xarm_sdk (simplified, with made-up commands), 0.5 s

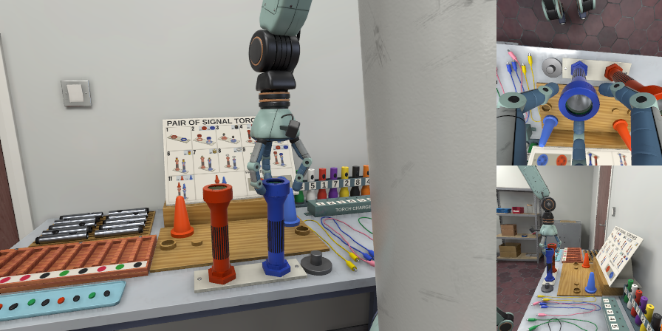R 363 -1 198, 0 0 -100, 66 75 0, 66, tips 0 -42 147, 35 20 146, -35 20 146. Base. Camera -134 303 351, 88 -43 -19, -45 -89 -3
arm.set_servo_cartesian([362.8, -0.8, 198.1, -179.9, -0.2, 138.4])
arm.set_gripper_position(393)
arm.move_thumb(0.0, -41.6, 146.7)
arm.move_index(34.9, 20.2, 146.3)
arm.move_middle(-35.2, 19.9, 146.2)
base.move(0.0, 0.0, 0.0)

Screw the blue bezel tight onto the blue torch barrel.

arm.set_servo_cartesian([362.8, -0.9, 198.1, -180.0, -0.2, 203.8])
arm.set_gripper_position(395)
arm.move_thumb(0.0, -41.6, 146.8)
arm.move_index(35.0, 20.6, 146.3)
arm.move_middle(-35.5, 20.1, 146.2)
base.move(0.1, 0.0, 0.0)
